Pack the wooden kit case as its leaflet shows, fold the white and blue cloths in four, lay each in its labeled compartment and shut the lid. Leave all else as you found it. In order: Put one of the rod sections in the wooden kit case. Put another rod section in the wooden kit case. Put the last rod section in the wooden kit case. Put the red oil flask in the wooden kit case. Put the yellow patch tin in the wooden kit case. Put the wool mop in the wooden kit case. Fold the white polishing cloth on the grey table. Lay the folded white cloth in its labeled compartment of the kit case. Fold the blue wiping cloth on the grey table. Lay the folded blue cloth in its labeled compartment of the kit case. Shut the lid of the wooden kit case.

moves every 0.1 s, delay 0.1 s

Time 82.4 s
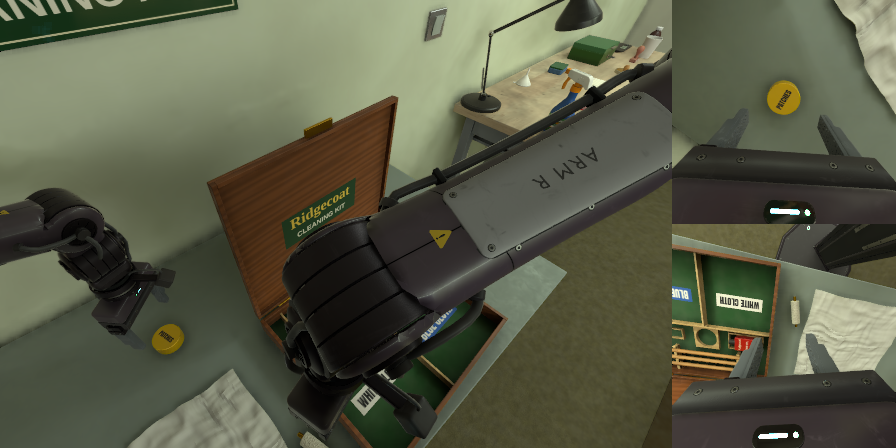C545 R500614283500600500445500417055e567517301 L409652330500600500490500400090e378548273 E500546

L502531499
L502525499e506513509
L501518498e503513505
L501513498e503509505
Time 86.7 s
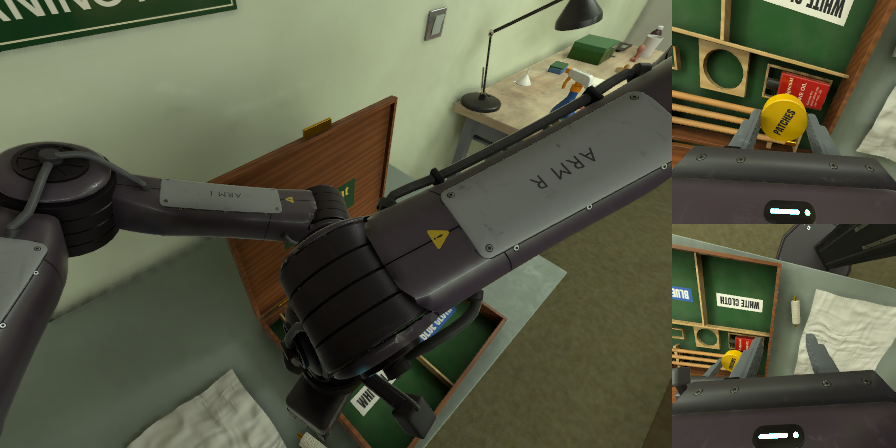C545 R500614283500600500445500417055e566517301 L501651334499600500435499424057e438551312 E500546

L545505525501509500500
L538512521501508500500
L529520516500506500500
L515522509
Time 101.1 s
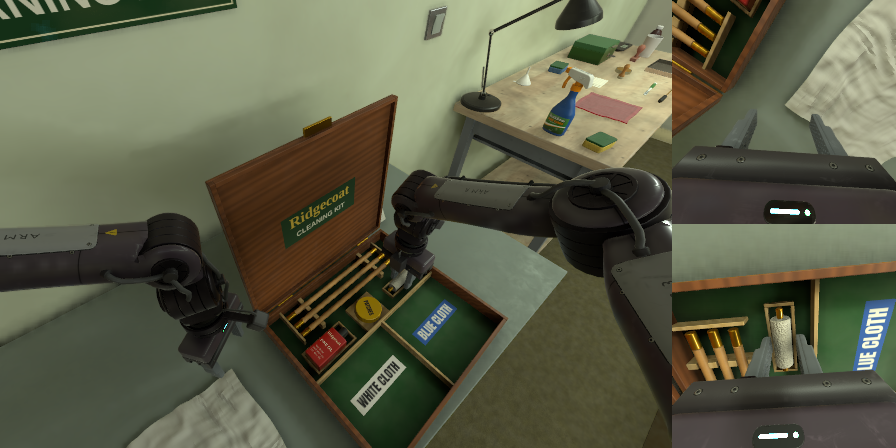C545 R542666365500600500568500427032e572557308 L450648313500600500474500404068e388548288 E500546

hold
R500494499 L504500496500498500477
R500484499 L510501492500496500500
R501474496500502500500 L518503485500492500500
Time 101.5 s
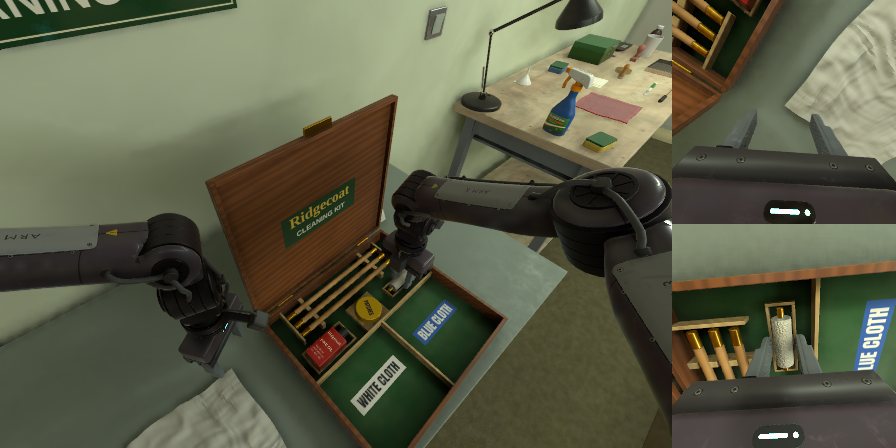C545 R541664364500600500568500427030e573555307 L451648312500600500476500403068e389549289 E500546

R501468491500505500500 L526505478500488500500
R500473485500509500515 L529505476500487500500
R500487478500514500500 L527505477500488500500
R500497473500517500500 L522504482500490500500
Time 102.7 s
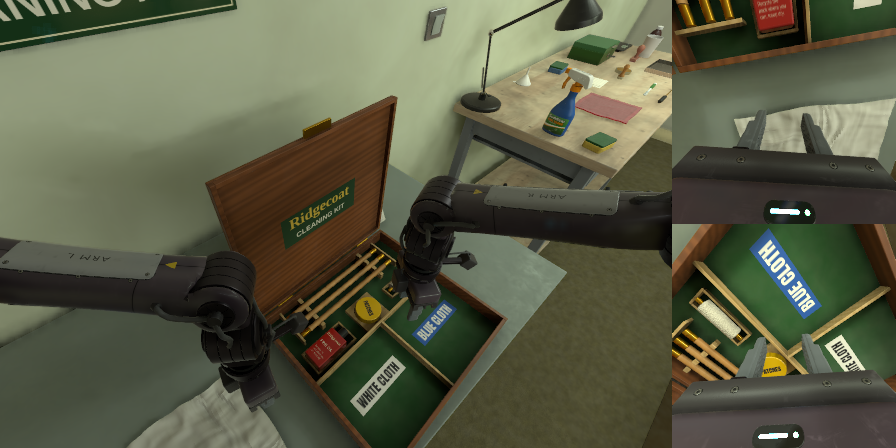C545 R539653336500600500507500400045e596553298 L468653299500600500562500422045e399557298 E500546

R499499473500518500500 L500499500501453500500
R499499473499518499500 L500499499500453500500
R498499472499518499500 L500500499500453500500e498506499
R498499472500518500500e507502495 L500500499500454500500e502494503
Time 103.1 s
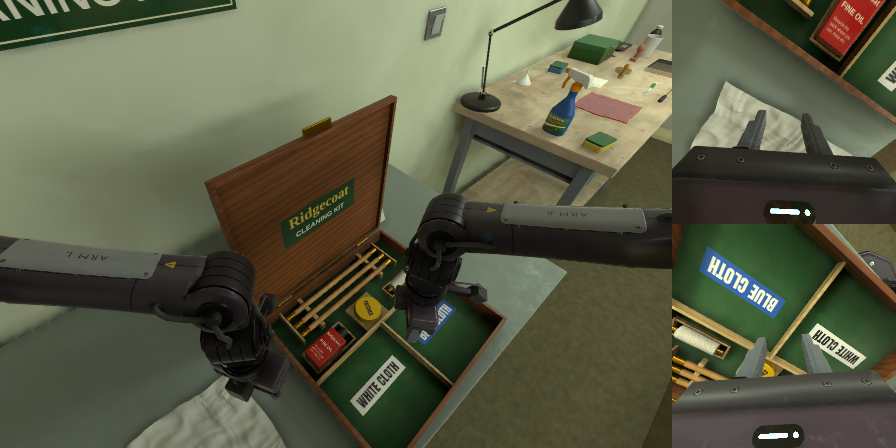C545 R539652325500600500479500402045e600554295 L467652299500600500598500482045e399557298 E500546

R499499472500519500500 L500499499500454500500
R499499472500519500500 L500499499500453500500
R498499472499518500500 L500500498500453500500e499505499
R498499473499517500500 L500500499500453500500e503496502
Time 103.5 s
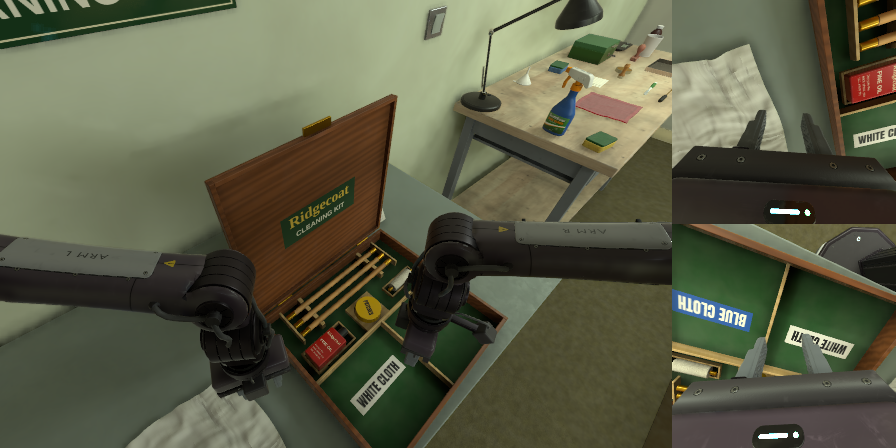C545 R538652313500600500452500412045e603556292 L467652299500600500586500551045e399556298 E500546

R499499476500516500500 L500500499500454500500e503493503
R499499480500514500500 L500499499500453500500
R499499486500510500500 L500499499500453500500
R499499491500505499500 L500500499500454500500e501502500
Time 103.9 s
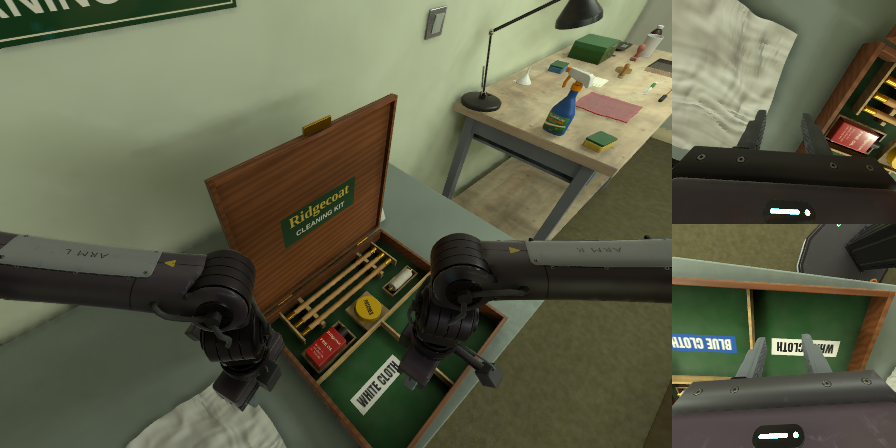C545 R537651304499600500434499425045e605557291 L467651299500600500532500595045e399556298 E500546

L499500499500453500500e501493502
L500499499500453500500
L500499499500453500500
L500500499500459500500
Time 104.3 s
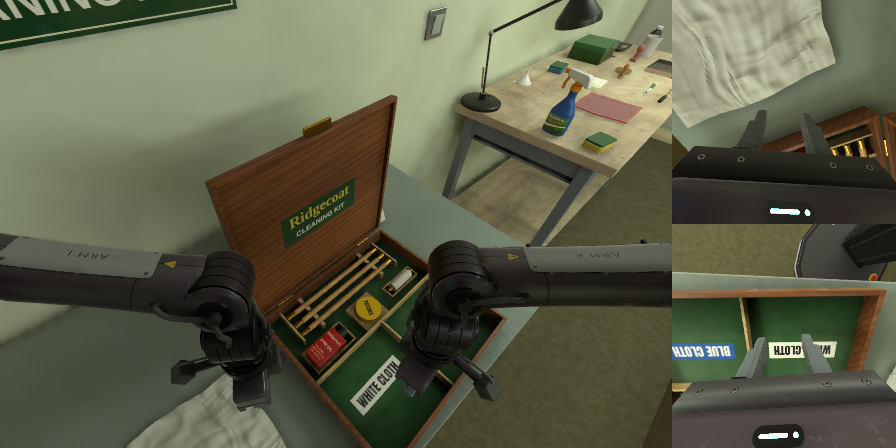C545 R537652302500600500432500427045e605557291 L468652299500600500462500593045e399556298 E500546

L500500499500468500500e499501500
L500499499500480500500e502495502
L500499499500492500500
hold
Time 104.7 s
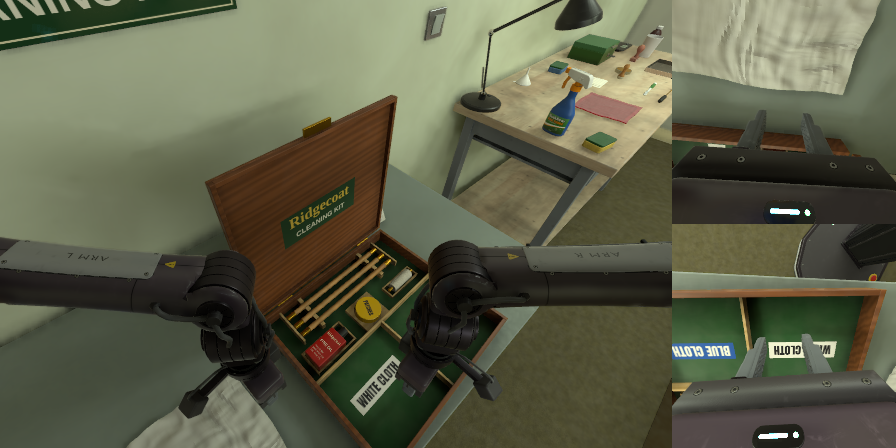C545 R537652302500600500432500427045e605557291 L468652299500600500428500569045e400556298 E500546

hold
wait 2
L499500499
hold
hold
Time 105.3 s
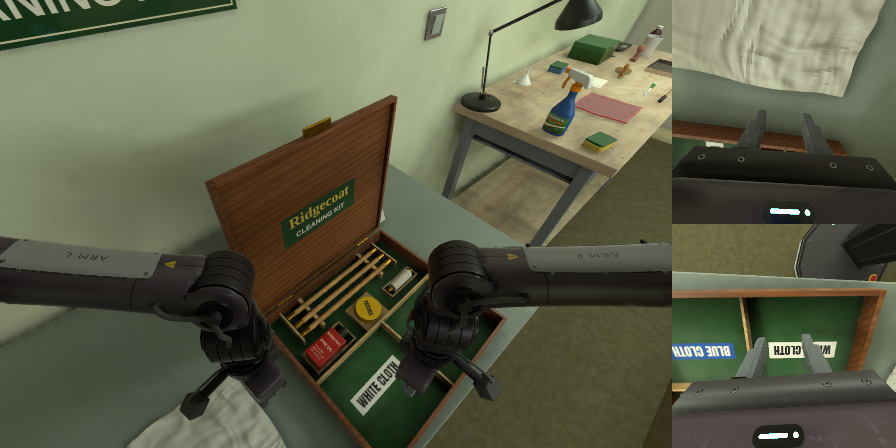C545 R537652302500600500432500427045e604557291 L467652299500600500428500569045e399556298 E500546

hold
B499500503
B494500511
R499499499 B488500523
R499499497500501500500 B482499536
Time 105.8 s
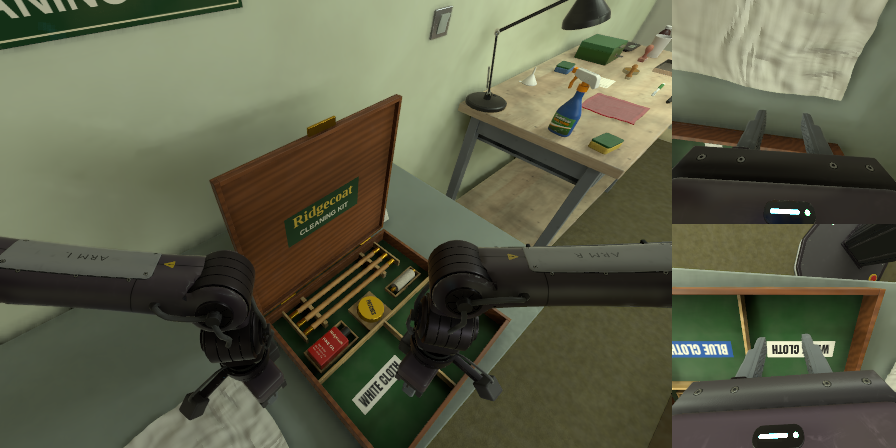C545 R537652302500600499432500427045e604557290 L467652299500600500428500569045e399556296 E500546

B476499547
R499499498 B471499556
B467498564
B465497570
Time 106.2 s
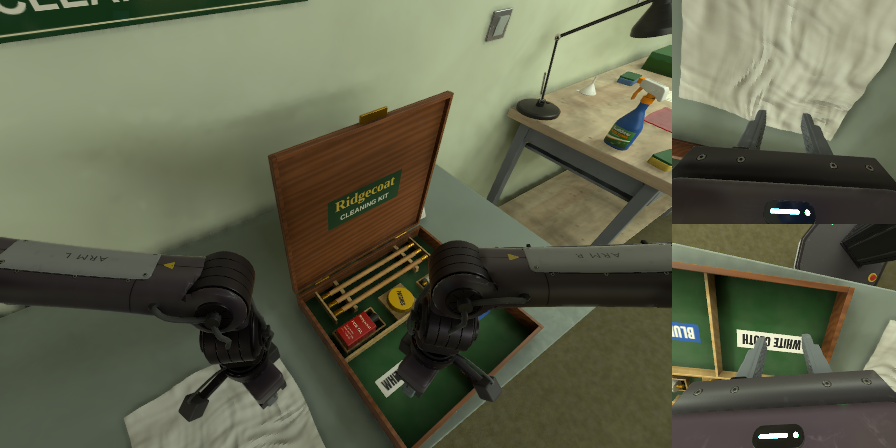C545 R537652302500600499431500427045e605557291 L467652299500600500428500569045e399556297 E500546

B463497573
B462497575
B462497575
B464497572
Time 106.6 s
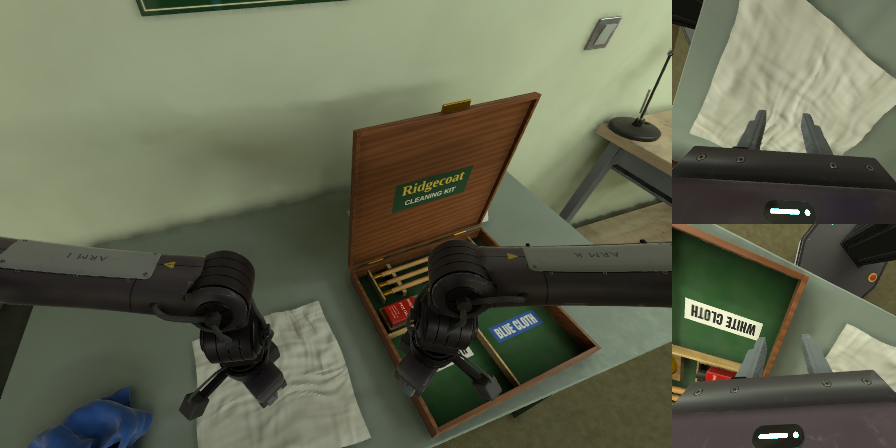C545 R537652302500600499431500427045e605557291 L467652299500600500428500569045e400556298 E500546

B466498568
B469498562
B473499554
B478499544
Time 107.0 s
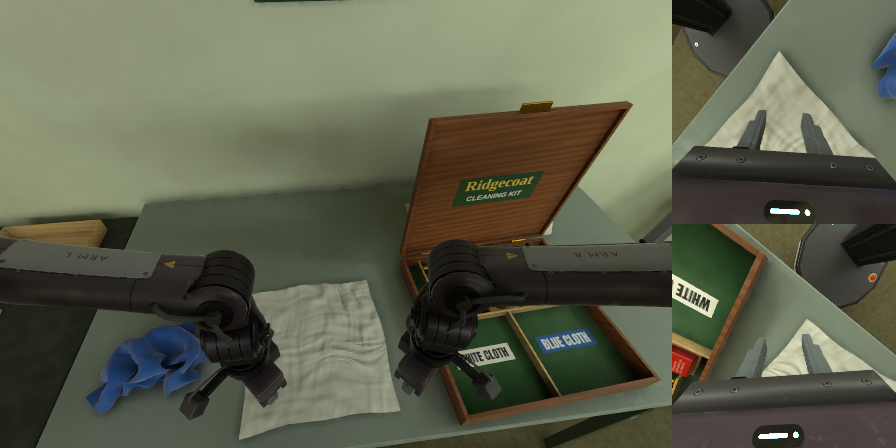C545 R537652303500600499431500427045e605558292 L468652300500600500428500569045e400556298 E500546

B483499533
B489500521
B496500509
hold
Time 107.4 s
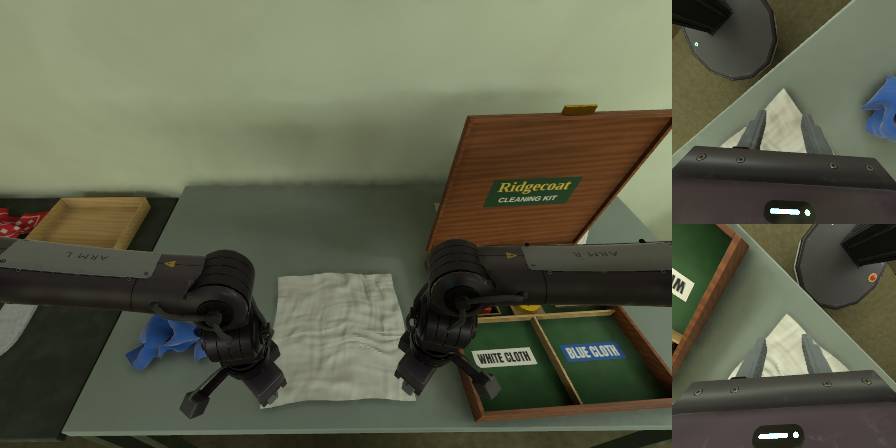C545 R537652303500600500431500427045e605558292 L467652300500600500428500569045e400556299 E500546

hold
hold
hold
hold
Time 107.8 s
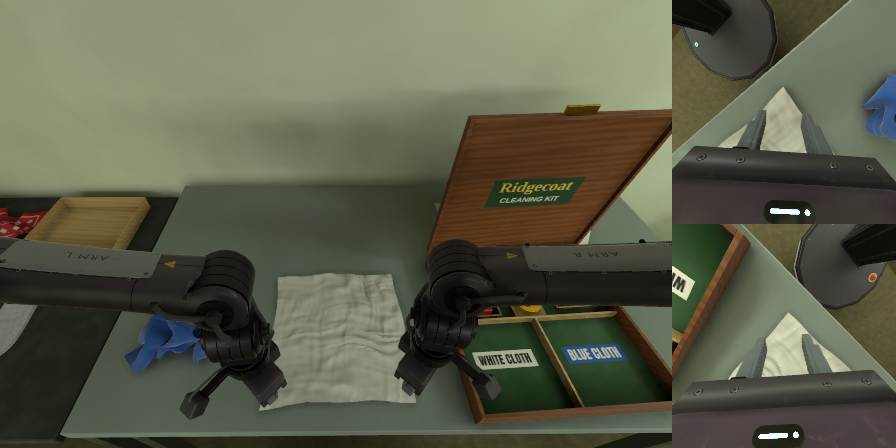C545 R537652302500600499431499427045e604557291 L467652299500600500428500569045e399556297 E500546

hold
hold
hold
R500508498500501500500 L500508498
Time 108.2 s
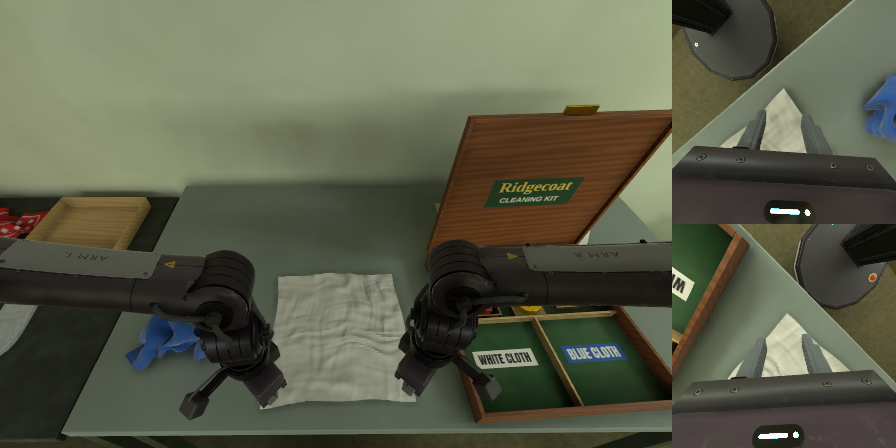C545 R537652303500600499431500427045e604557291 L467652299500600500428500569045e399556298 E500546

R500517496500502500500 L499517496500499500500
R500526495501502500500 L498525495500498500500
R499530496501503500500 L499529496
R500528496 L499527497500499500500
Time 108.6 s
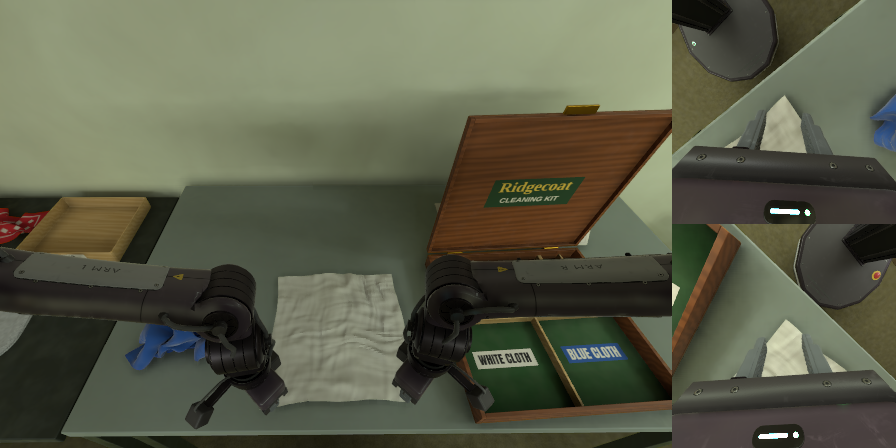C545 R537663301500600500429500430045e603564292 L467663298500600500427500568045e400562298 E500546

R500521498 L499521499
R500516498 L500516499
R500511499 L500511499
R500505499 L500505499
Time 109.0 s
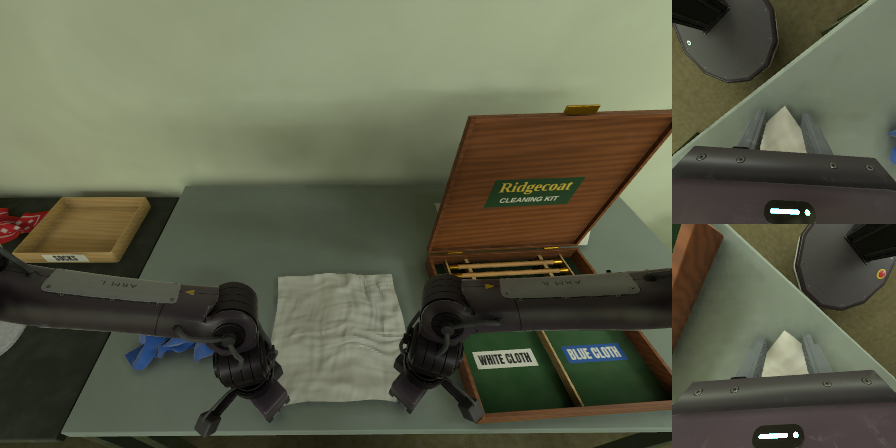C545 R537670301500600500428500430045e602568291 L467670298500600500426500568044e401567297 E500546

hold
R501504499500500500490 L500502499500500501490
R501504499500500500490 L499502499500500501490e504499503
R501504499500500499490 L499502499500500500490
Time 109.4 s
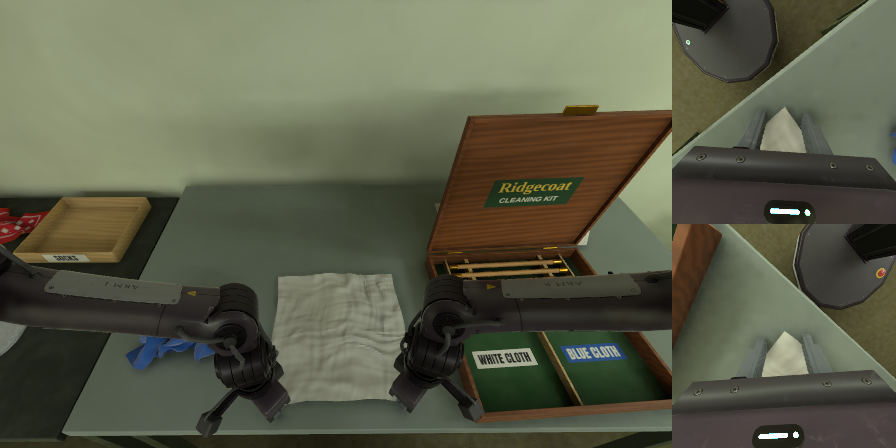C545 R537670301499600500429499430045e603568291 L467670298500600500426500568042e401566298 E500546

L500503499500500500490
R501504500501501498490 L499502499500499501490
R502504500501501499490 L499502499500499501490
R502504500500500499490 L498502500500500501490
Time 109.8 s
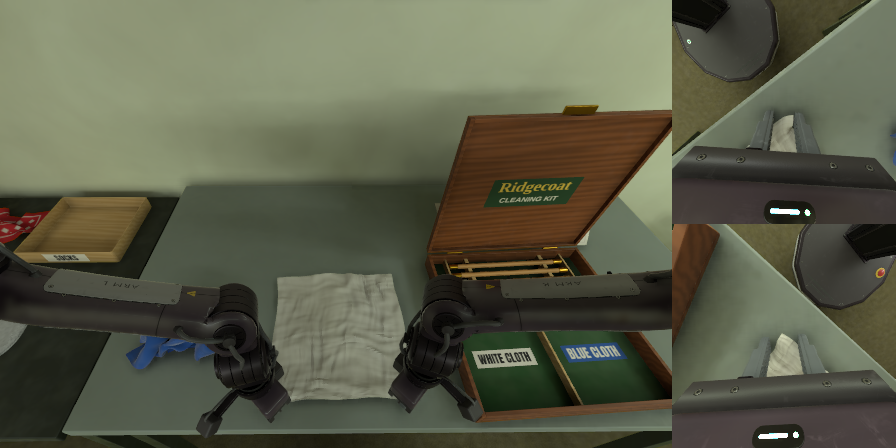C545 R536670301499600500428499430035e603568292 L467670298501600500426501567025e401566298 E500546

R502504500500500499465 L498502500500500501490
L498502500500500501492
L497502500500500501492
hold
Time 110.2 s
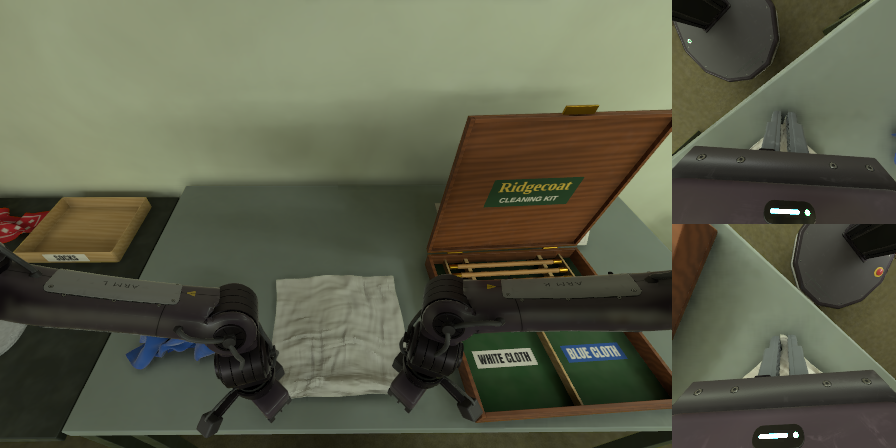C545 R536670301498600500429499430002e603568292 L468670298501600500426501568006e401566298 E500546

L497502499500500502495
hold
hold
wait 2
R503494499e498494503 L498493499
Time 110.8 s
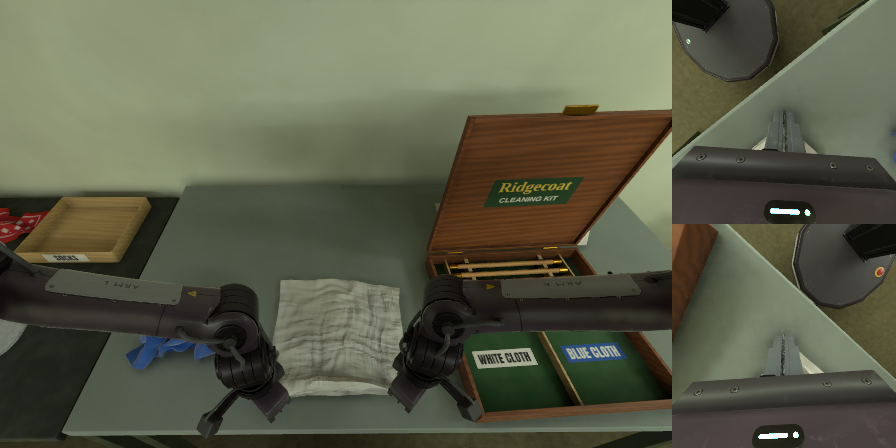C545 R536670301498600500429499430002e603568292 L467670298501600500427500568002e402566298 E500546

R502483499 L499482499
R500468497499500499500 L500468498499500501500
R499458494498501499500e501478503 L501458494498500500500e496478500
R498453490496501499500e498466506 L501453491496500500500e498469502
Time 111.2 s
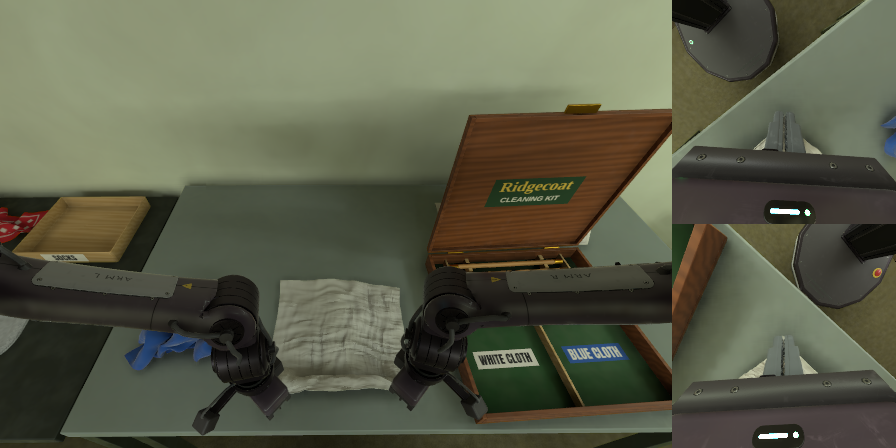C545 R536660300499600499428499430002e603560291 L468660297500600499426501568002e400560297 E500546

R498451488494501499500 L500451489494500501500
R498450486493501499500e499485501 L500451488493501501500e502454501
R498450485493501500500e493441500 L500451487493501500500e505444497
R499451484493501500500e492430497 L501451487493501500500e501449492
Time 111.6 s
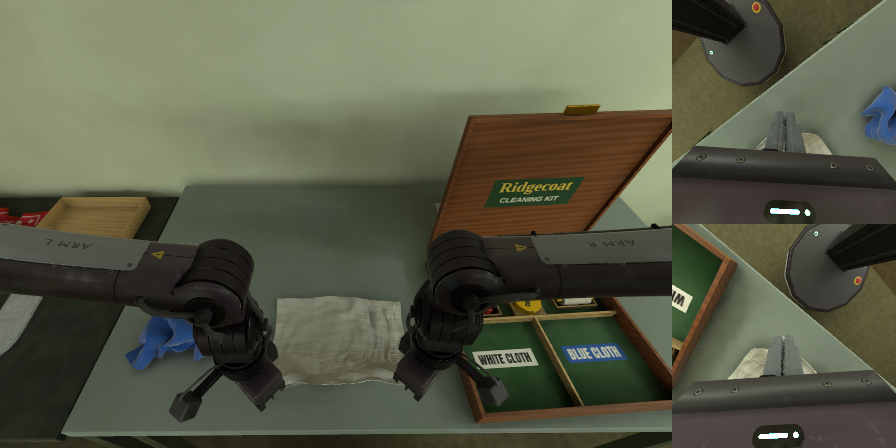C545 R534639295500600491427493432002e603544292 L468639293500600491427506568002e400540297 E500546

R498446484492501500500e496440489 L501451486492501500500e499459488
R497448482491500500500e500460486 L501451485492501500500e496467486
R496450483491500500500e500465484 L501450485492501499500e496467482
R496451481490501500500e500469484 L502451484490501499500e497469482
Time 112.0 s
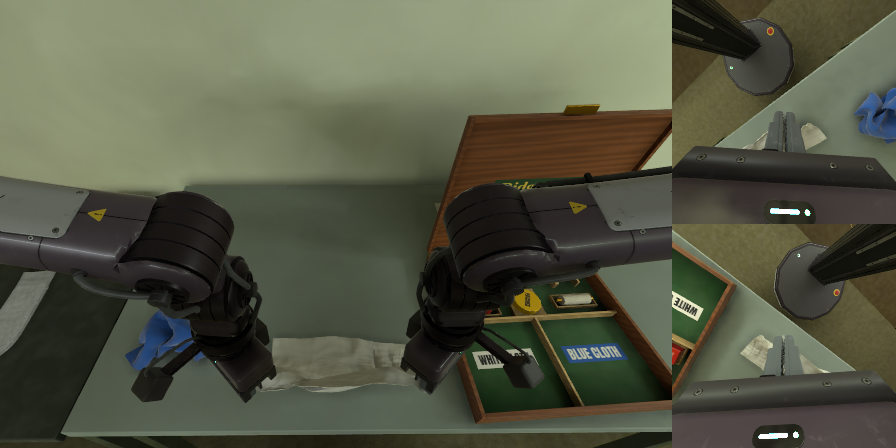C545 R534617289500598480427486434002e603523286 L468617287499598480428513568002e398524291 E500546

R495453477489501500500e498470483 L502453481488501500500e500470481
R495458475488501500500e498477486 L502458479488502500500e501477485
R495464476488501500500e499487492 L503464479488502499500e500487490
R495474481490501500500 L503474484490501499500
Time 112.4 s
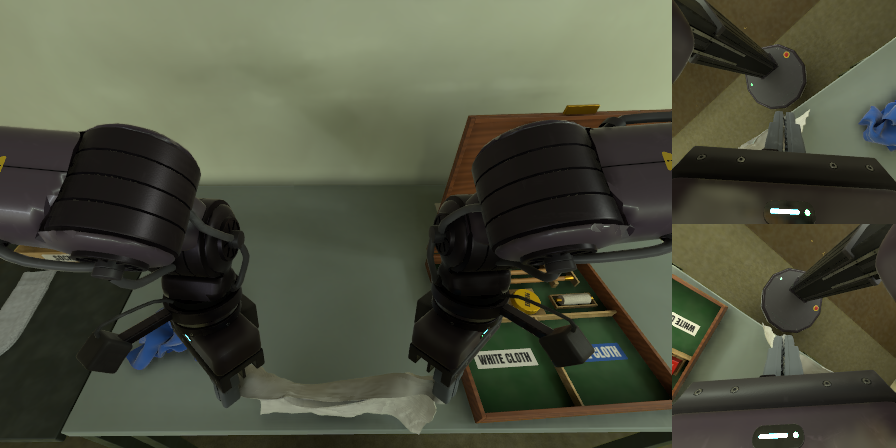C545 R532598279500594465425476438002e603514280 L468598279499593464429524566002e398514284 E500546

R496483487493501500500 L502484489493501499500
R498492493496501500500 L501492494
R499498497498500500500 L500498498499500500500
hold
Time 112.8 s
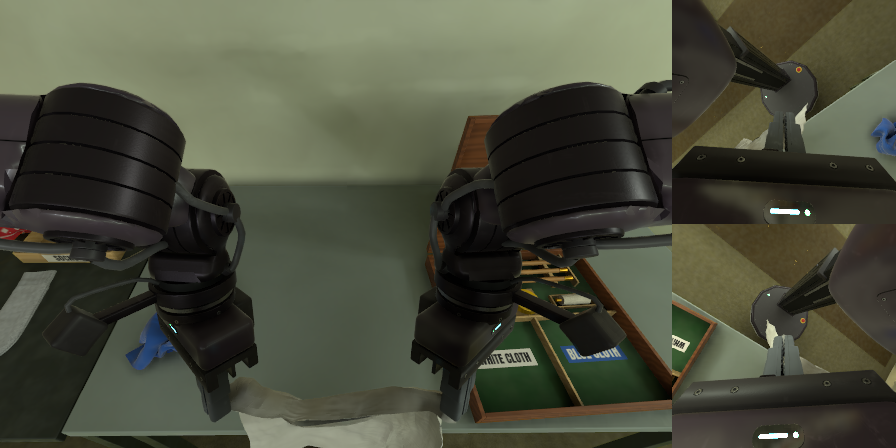C545 R531592275499590456424471441002e602513280 L469592275499590457430531565002e397513283 E500546

L500500498
hold
hold
hold
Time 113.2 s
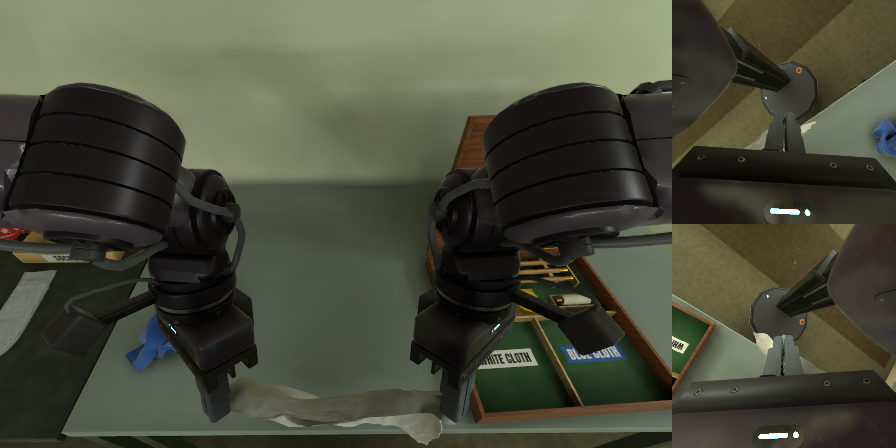C545 R531592274499590456425471441002e602513280 L469592275499590456430531565002e397513283 E500546

hold
hold
R500510499 L500510499
R500522499 L501523498
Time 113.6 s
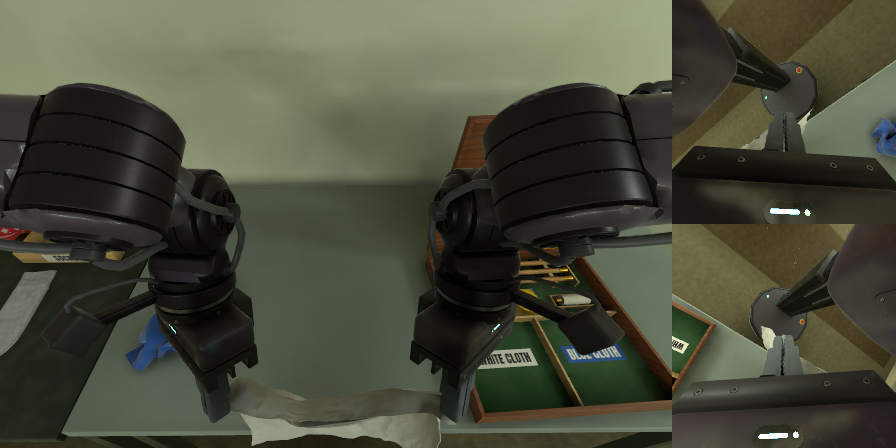C545 R531593275499590456425471441002e602514281 L469592276499590457430530565002e398514284 E500546

R500534500501500500500 L501535500
R500541505e493515516 L501541505e507515517
R500538520503501500500e489511516 L500538519502500499500e510512515
R500530535506501500500e487507515 L500530534505500500500e512508514
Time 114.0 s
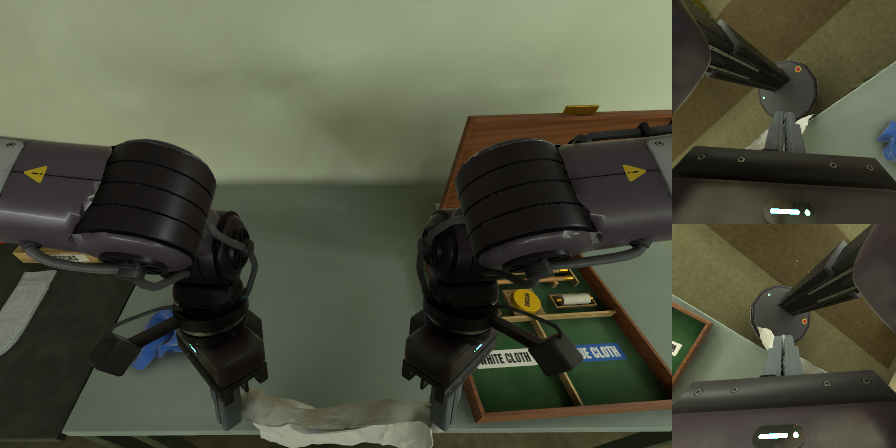C545 R531608277500590456425471441002e599520287 L469608277499590456430531565002e401520291 E500546

R500523544507500500500e486504513 L499522544507499500500e514504513
R500518549507500500500e484502512 L500518549507500500500e515501512
R500516550507500500500e484502512 L500516550507500500500e516502512
R500516550508500500500e483503512 L500516550508500500500e517504512
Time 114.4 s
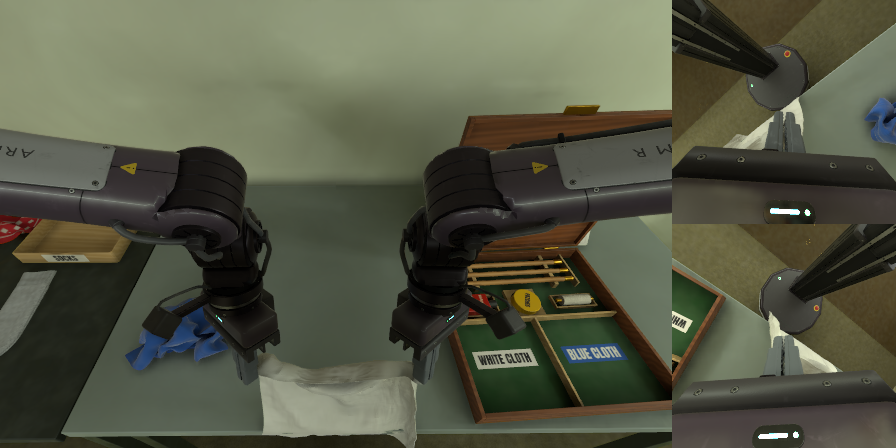C545 R531618297499594465424477439002e593521293 L469618298499593464430525567002e408522296 E500546

R500516551508500500500e482504512 L500516550508500500500e518504512
R500515550507500500500e481506512 L500515550507500500500e519505513
R500515550507500500500e480507513 L500515551507500500500e520507513
R500516550508500500500e479508513 L500516551507500500500e521509513
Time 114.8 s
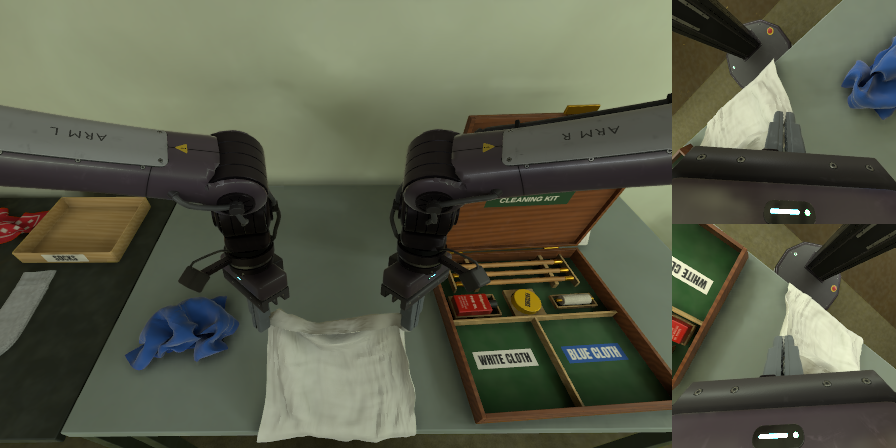C545 R531625320500597474424483437002e585524298 L470626320499597474430518569002e416524301 E500546

R500515551508500500500 L500516550508500500500
R500515551508500500500e481520514 L500515550508500500500e518519513
R500516550508500500500 L500516550507500499500
R500518545508500500500 L500518545507500500500e519524512
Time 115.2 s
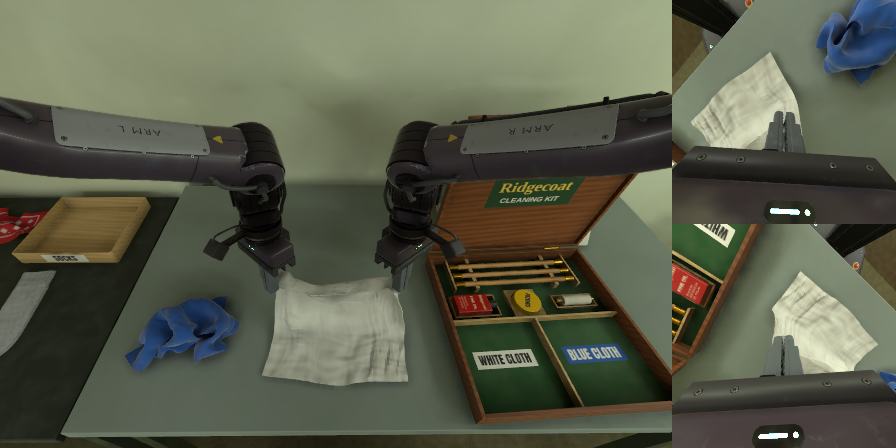C545 R532633343500599485424490436002e576531303 L470633343500599484430511571002e424531306 E500546

R500525523508500500500e496525507 L500525523509500500500e503525507
R500531497509500500500 L501531497510500500500
R499528477509500500500 L501528477509500500500
R499520467507500501500 L501520467507500499500
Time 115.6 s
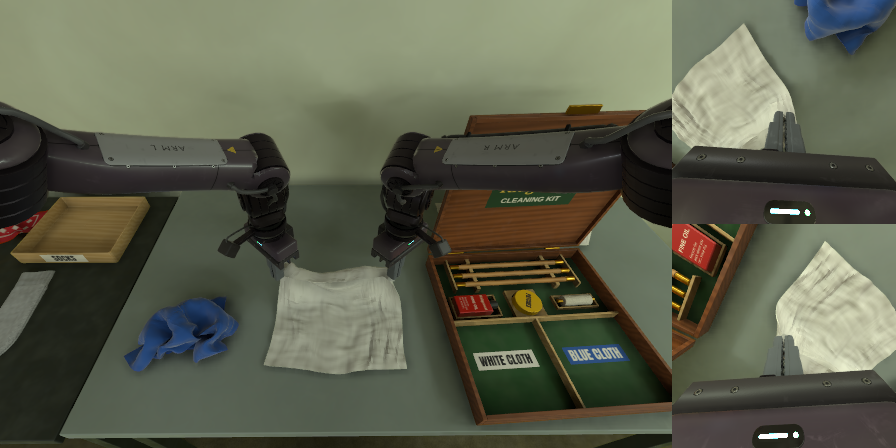C545 R532644349500600497424498435002e580538303 L470645349500600497430502571002e421539306 E500546

R500515463505500501500 L500514463505500499500
R500512463504500500500e513504495 L500512463504500500500e487504496
R500511464503500500500e510503496 L501511464504500500500e492503497
R500509466503500500500e512509496 L500509466503500500500e490505496
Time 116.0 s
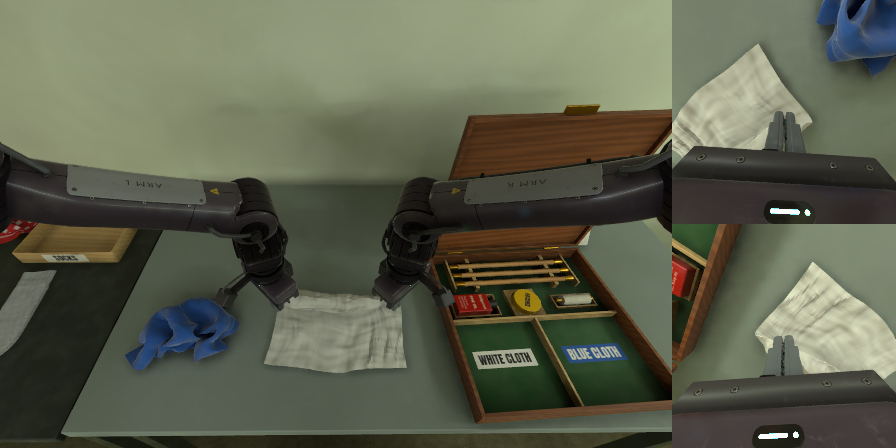C545 R531651334500600505424503435002e587541302 L470652335500600505430497571002e413541305 E500546

R500507472503500500500e512515496 L500507472502500500500e491510497
R500505480e508512498 L500504480502500500500e492513497
R500502489 L500501490e494510498
hold
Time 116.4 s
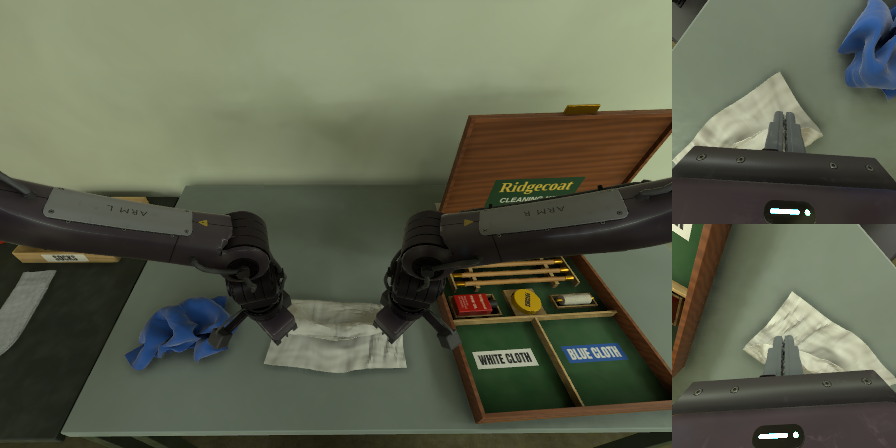C545 R531654324500600509424505435002e591545300 L470655325501600508430495571002e409545303 E500546

hold
hold
hold
R500499499501500499500
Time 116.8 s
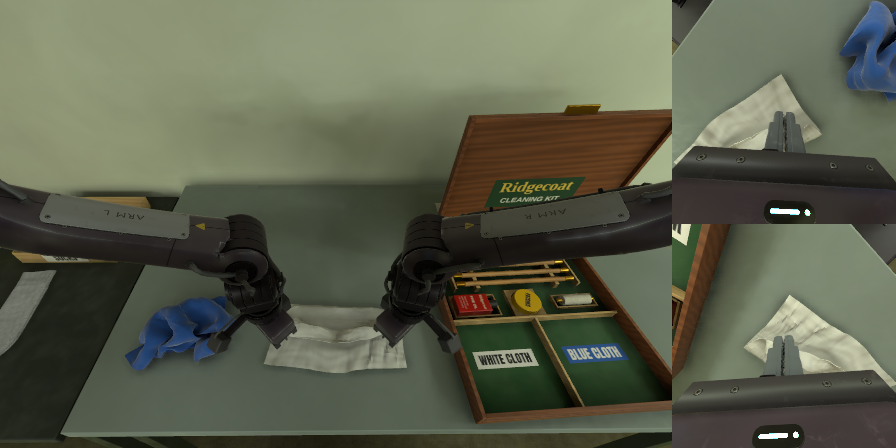C545 R531654324500600508424505435002e591545300 L470654324501600508430495571002e409545303 E500546

R501504496502500499500 L499504496501500501500
R503512492503501500500 L497512494503500501500
R505520488504501500500 L496519491504501500500
R505524486505501500500 L495523489505501500500
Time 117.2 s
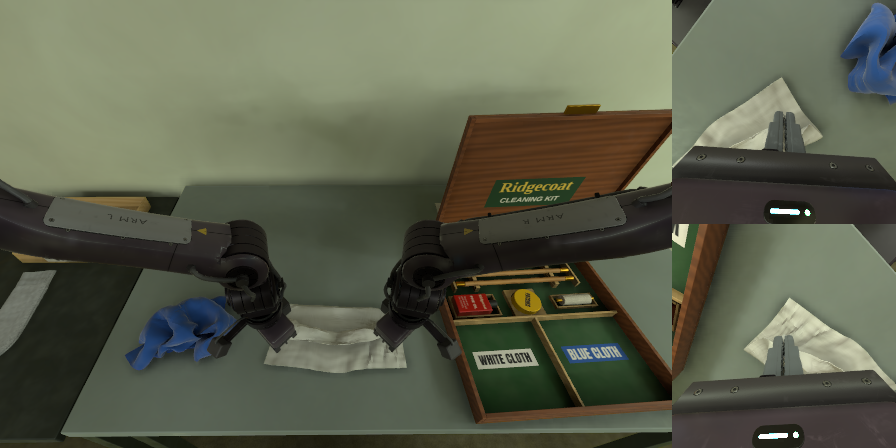C545 R532658322500599512424508436002e592548300 L469658323500599511430492571002e409548303 E500546

R504523486505501500500e505522498 L495523489505501500500e494520497
R503518488504501500500e506522496 L496518491504501500500e494520496
R503512492 L498511494503501500500e496512498
R501505497501500500500 L500504497e499504500
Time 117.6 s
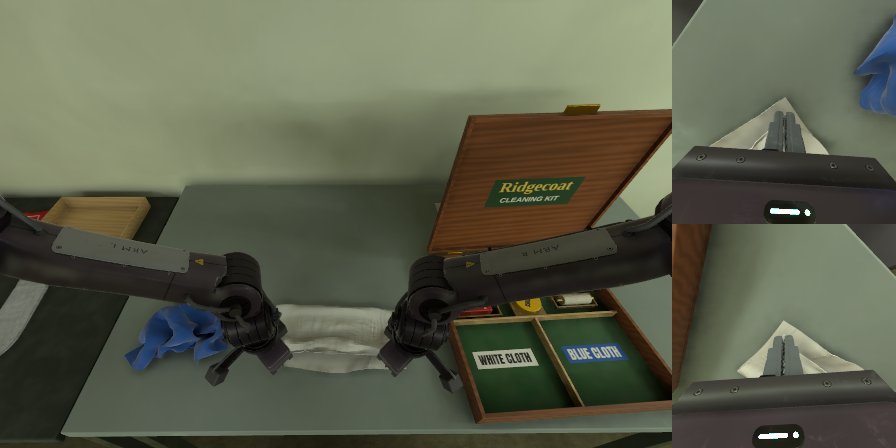C545 R534667317501598517423512437002e594556299 L467667319500599517432488572002e406555302 E500546

Le500502500
R500499499
hold
R500499499500501500518 L500499499500500500518
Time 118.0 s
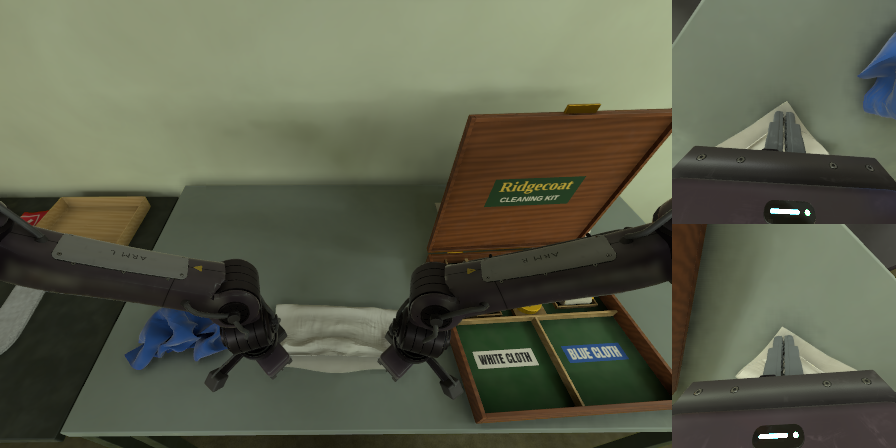C545 R534668317501598518423512437002e594556299 L467668319500598518432487572002e406555302 E500546

hold
hold
hold
hold
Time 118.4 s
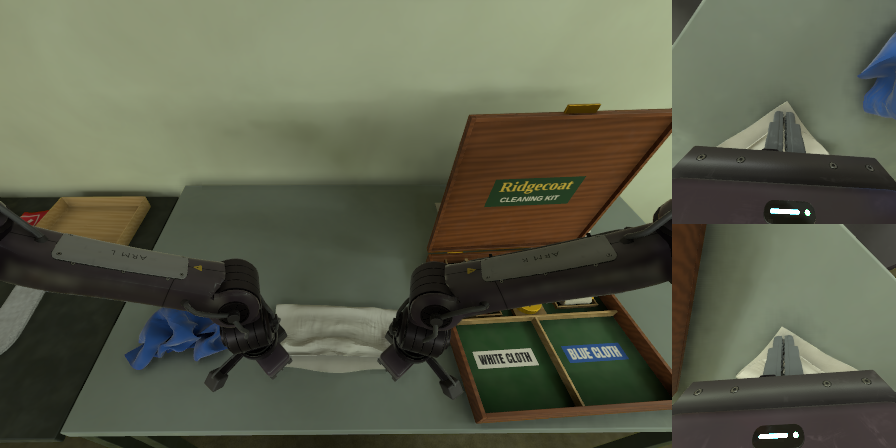C545 R534667317501598518422512438015e594556299 L467667319500598517432488572010e406555302 E500546

hold
R500494498 L500495498
R500484496 L500487497
R500472494499500500500 L500477495499500500500
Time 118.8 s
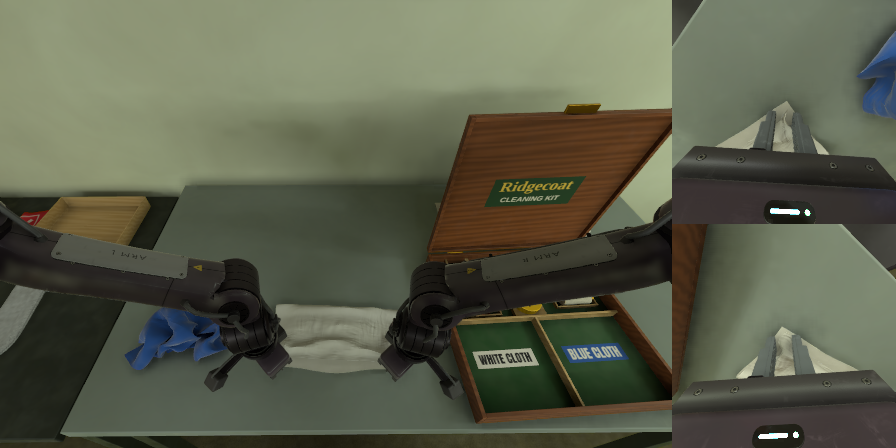C545 R534666316501598518422512438020e595554298 L467666318500598517432488572020e405554301 E500546

R499461492495500500500e504477498 L500468493497500501500
R497461494493496499540 L493465493494500501500
R495472499494489498540 L481468493491500500500
R492484504496484498540 L470477493491500500500e476484481
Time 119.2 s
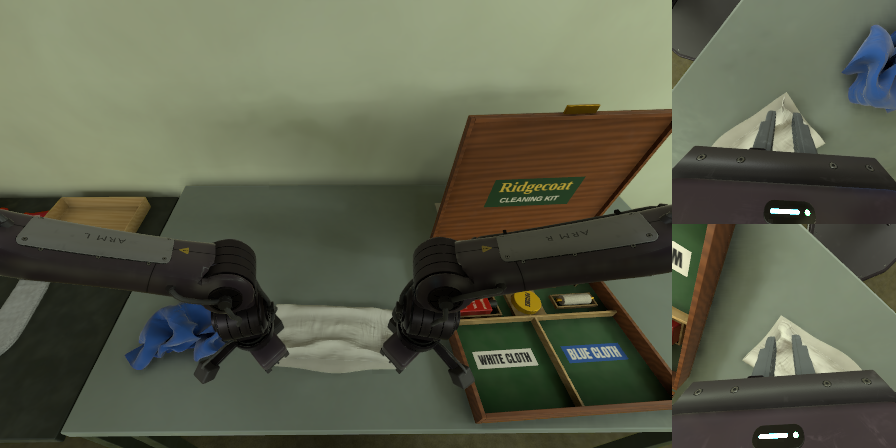C545 R533651314501599511426508434020e595545298 L465653316500599511432492573020e399546298 E500546

R490492507498483498540 L465488494493500500500e476489479
R491496507499482499540 L469496495495500500500
R492497506499482499532 L477498496496500500500
R492496506499482499500 L488498498
